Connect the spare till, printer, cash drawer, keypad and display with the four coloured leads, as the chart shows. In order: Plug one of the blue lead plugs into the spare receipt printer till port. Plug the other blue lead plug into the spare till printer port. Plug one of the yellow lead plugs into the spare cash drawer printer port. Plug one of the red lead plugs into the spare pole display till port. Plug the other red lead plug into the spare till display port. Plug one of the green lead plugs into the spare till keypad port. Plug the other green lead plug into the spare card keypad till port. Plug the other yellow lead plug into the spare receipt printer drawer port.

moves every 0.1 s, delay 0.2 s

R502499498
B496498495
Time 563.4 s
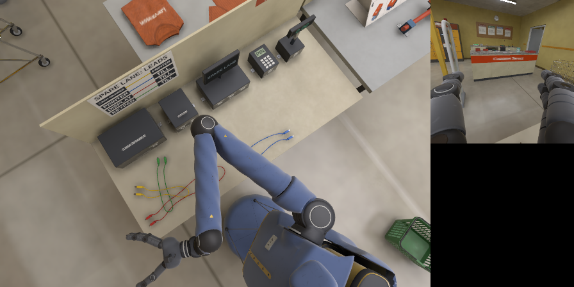C580 R429740177403507478478500597152t500408677i515590678m485590678e494738304

B487494482
B476488465
B465483450
B457480440
B454479435
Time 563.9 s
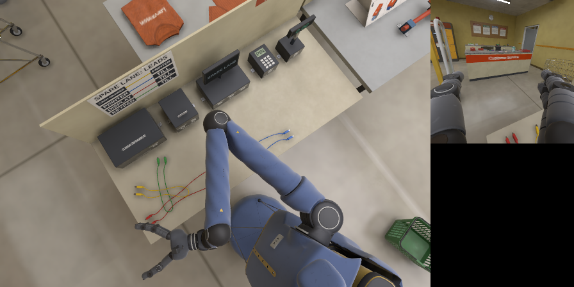C580 R439740189401507485485500599152t500408677i515590678m485590678e509738309

B455480436
R498500495 B460482443
B468485455
B480490472
hold
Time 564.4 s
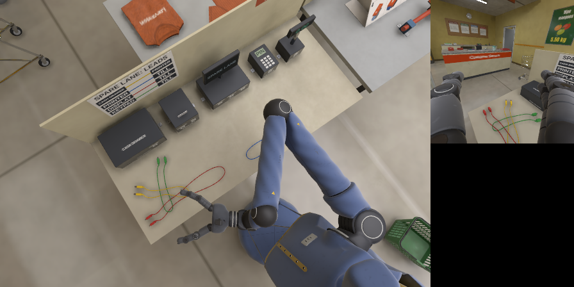C580 R476739220401507507507500600152t500408677i515590678m485590678e570739321

hold
hold
hold
hold
hold
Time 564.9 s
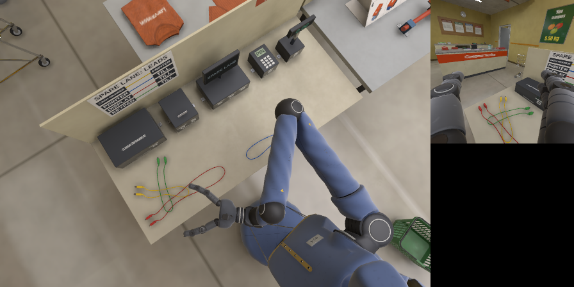C580 R481740224401507511511500599152t500408677i515590678m485590678e584739322

hold
hold
hold
hold
R499500505498501499500t500506500i500494500m500494500e515505509
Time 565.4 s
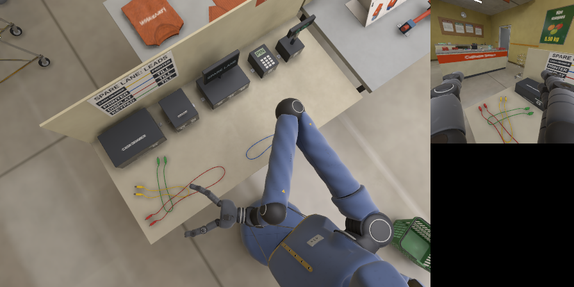C580 R481740224401507511511500599152t500408677i515590678m485590678e584739322

R496503512494501497500t500512500i500488500m500488500e528499516
R497507514489502495500t500511500i500489500m500489500e528475514
R499511513484503493500t500510499i500490499m500490499e521458507
R499513515480506491500t500507499i500489499m500489499e520452503
R499518519477508489500t500506500i500489500m500489500e523452502
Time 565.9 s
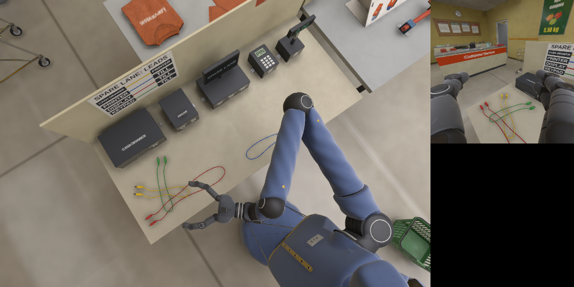C580 R480742230402513512514512598136t500420677i515578679m485578679e591732326

R501520523475510489500t500506500i500488500m500488500e525453501
R504521524475512489500t500507500i500487500m500487500e522461500
R505521525475514490500t500508500i500488500m500488500e519468499
R506521525476515490500t500508500i500488500m500488500e519472499
R508520525477516490500t500508500i500488500m500488500e516480500
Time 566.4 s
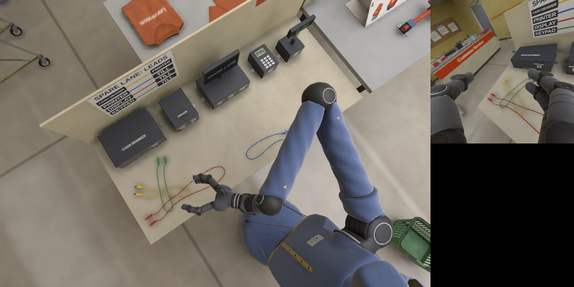C580 R481754242408536518535550579106t500431677i515560678m485560678e601707325

R509519525477518491500t500509500i500488500m500488500e516478499
R510519525478519492500t500510500i500488500m500488500e514481499
R512519525479520493500t500510500i500488500m500488500e514483499
R513519526479521494500t500509500i500488500m500488500e515482498
R514518525480522494500t500511500i500488500m500488500e513487499
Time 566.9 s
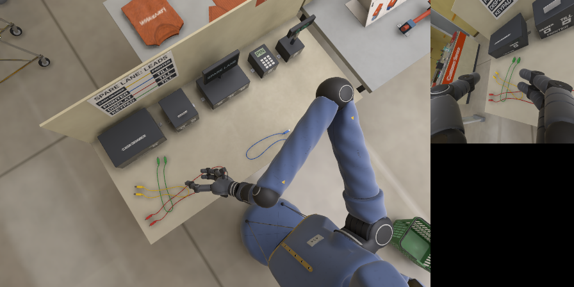C580 R486766256422557525562570536076t500444677i515542678m485542678e609694324

R516517524481522494500t500512500i500488500m500488500e513483497
R516516524482523495500t500512500i500488500m500488500e512486498
R517515524483524496500t500512500i500488500m500488500e510494501
R518516524483525496500t500512500i500495500m500495500e511489498
R519515524484525496500t500512500i500495500m500495500e510488496
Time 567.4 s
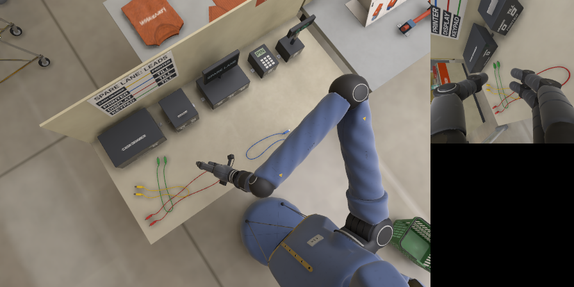C580 R495777271439573530571567481041t500461677i515525678m485525678e616685322

R520513522485526496500t500512500i500497500m500497500e509496501
R520514521486526497500t500502499e509492498
R520513522487527497500t500509497i500491497m500491497e509491498
R522512521488527497500t500505500i500499500m500499500e508500503
R522512520488527498500t500509498i500495498m500495498e508499502
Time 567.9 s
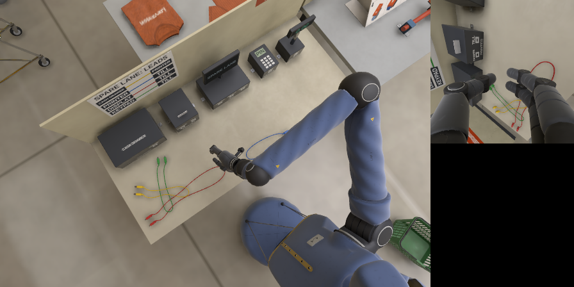C580 R506786284458585531552551432020t500475676i515518678m485518678e621680321

R522512520489528498500t500499501i500504501m500504501e508491497
R523511519490528498500t500500501i500503501m500503501e508497500
R523510518491528498500e507497500
R523510518492529498500e506492497
R523509517492529498500e507497500
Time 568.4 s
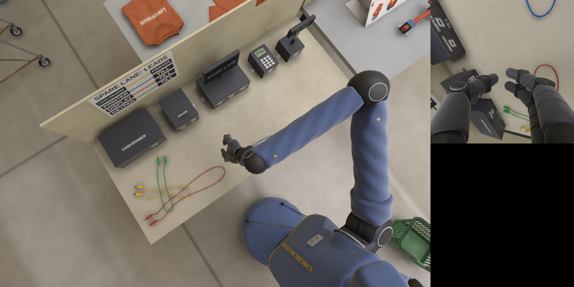C580 R521794297478593529504530405013t500481676i515517678m485517678e627676321

R524509516492529498500e508509507
R524510516493529498500e508510508
R524510515494529497500e505497500
R524508514495529497500e505495498
R524506513496529497500e508504504
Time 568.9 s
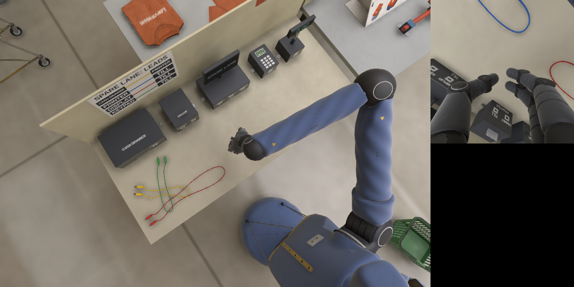C580 R533800305494597523458518411013t500481676i515517678m485517678e631677322

R524507513496530497500e510512509
R524508513496530497500e510513510
R524508512497529497500e509512509
R524507510498529497500e507500502
R524507509498530496500e507498500
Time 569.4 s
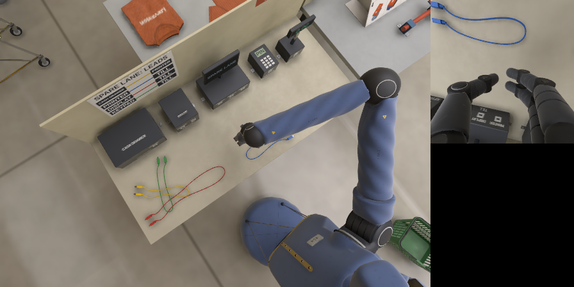C580 R547805313509599513417515446013t500481676i515517678m485517678e636678324

R523506508498530496500e509506505
R523507509498530496500e511513509
R523507509499529495500
R524507508499529495500e511514509
R522506507499529495500e509502502
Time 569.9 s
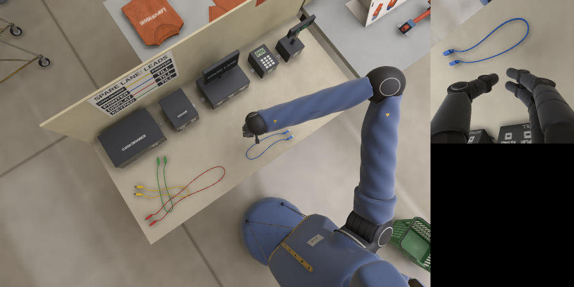C580 R560809318520598501402520498013t500481676i515517678m485517678e642680326

R523506506500529494500e508500501
R522506505500529494500e510509505
R522507506500529493500e513516509
R522508506500529493500e513518510
R520508504500528493500e513517509
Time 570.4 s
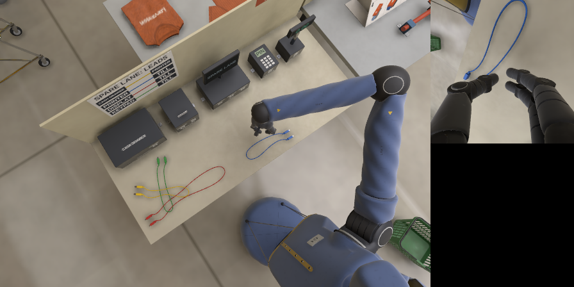C580 R573813322527595487418530549013t500481676i515517678m485517678e649683329

R519507503500526493500
R516505502500521493500
R512504502500516495500
R513507501500510497500
R518512501500505498500
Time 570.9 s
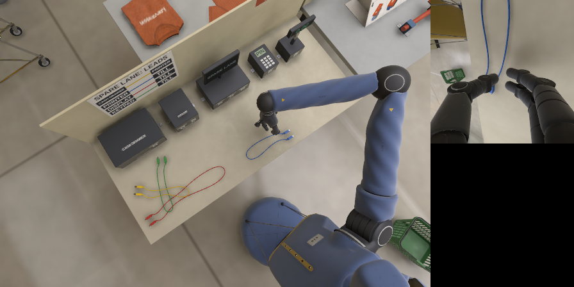C580 R583818324529592473454538580013t500481676i515517678m485517678e657692333

R518514501
R513514501e506508503
R506509500501500500500
hold
hold
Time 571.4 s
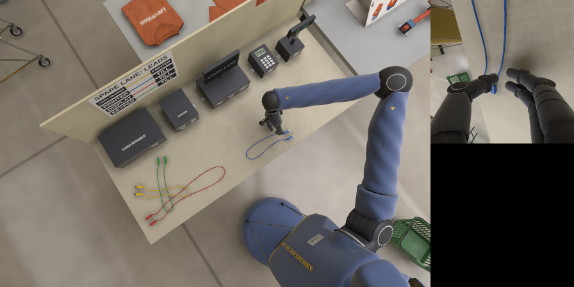C580 R591825325529591471461540583013t500481676i515517678m485517678e663697335

hold
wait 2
R500498498
R500497497
hold
hold
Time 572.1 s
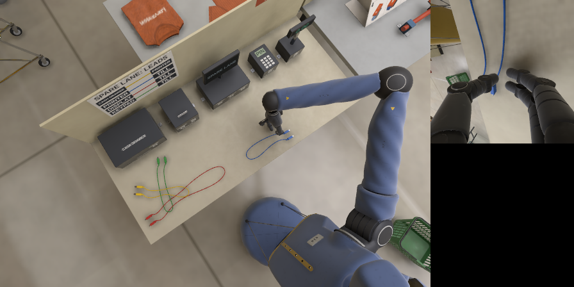C580 R591825325529591471461539583013t500481676i515517678m485517678e663697335

hold
Rt500485500i500482492m500482492
hold
Rt500484500i500484492m500484492
Rt500489500i500491495m500491495
hold
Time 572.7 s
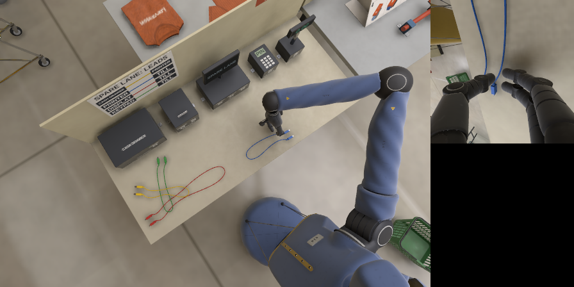C580 R591825325529591471461539583011t500471677i515505673m485505673e663697335

hold
Ri500499499m500499499
hold
hold
R509501502500498500500
R516504504500496500500
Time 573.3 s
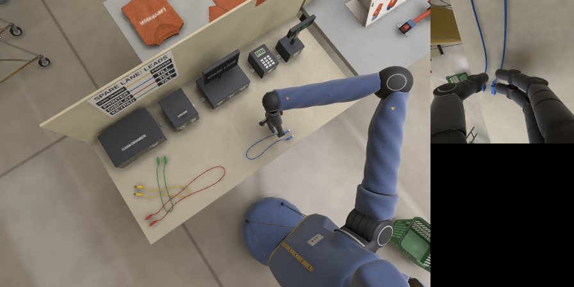C580 R591825325529591471461539583013t500460677i515496667m485496667e663697335

R517504504500497500500
R512502502500498500500
R506501500
hold
hold
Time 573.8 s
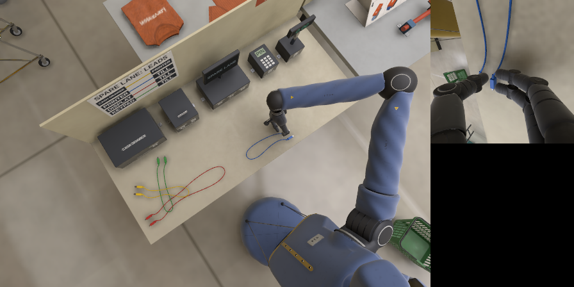C580 R598827327530591472457539581013t500460677i515496667m485496667e668698335

R500498499
hold
hold
hold
R502500499
R504501499
